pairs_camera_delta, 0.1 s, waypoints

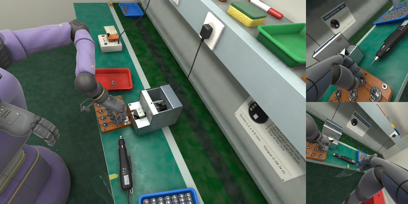R -309 82 465, -15 62 77, 97 26 -2, 83, tips 17 -11 104, 26 92 107, 7 92 107. L -154 72 743, -11 69 72, -99 -5 -10, 3, tips 15 -32 107, 26 -51 107, 7 -51 107. Camera 676, 15 -62 -77

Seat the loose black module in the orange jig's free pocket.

R: position x=+0 y=+0 z=+0 | L: position x=+0 y=+0 z=+0 rotation rx=+0.3 ry=+0.0 rz=+0.1 grip=-3 thumb thumb_x=+3 thumb_y=-14 thumb_z=-4 index index_x=+0 index_y=+8 index_z=-3 middle middle_x=+0 middle_y=+5 middle_z=-2
